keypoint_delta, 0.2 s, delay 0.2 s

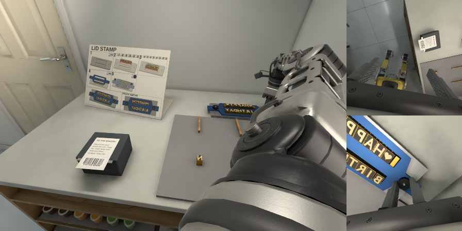R 423 381 590, 0 100 0, 70 0 71, 25. L -271 3 155, 0 100 0, 58 0 82, 110. Base. Head -55 35. Camera 1278, 0 58 82, 100 0 0

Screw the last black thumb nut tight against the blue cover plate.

R500500500507500511492500490 B500500500
